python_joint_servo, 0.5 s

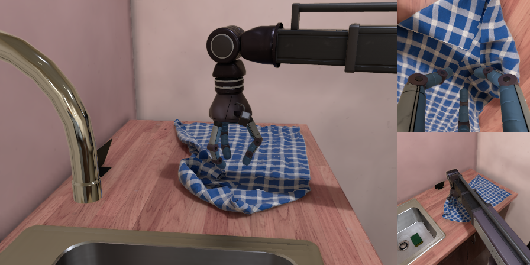R joints 64 105 105 -2 -92 -6, 320 -579 61, -5 2 -100, 53 -85 -5, 45, tips 0 -31 147, 26 15 146, -26 15 146. Torso joints 736. Camera 896 -37 369, -63 -71 -30, -75 66 -1
arm.servo_j([1.120, 0.105, 0.105, -0.035, -1.613, -0.107])
arm.gripper.move(0.045)
arm.move_thumb(0.000, -0.031, 0.147)
arm.move_index(0.026, 0.015, 0.146)
arm.move_middle(-0.026, 0.015, 0.146)
torso.move(0.736)

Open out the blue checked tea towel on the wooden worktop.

arm.servo_j([1.148, 0.152, 0.152, -0.181, -1.806, -0.454])
arm.gripper.move(0.067)
arm.move_thumb(0.000, -0.041, 0.146)
arm.move_index(0.035, 0.020, 0.146)
arm.move_middle(-0.036, 0.021, 0.146)
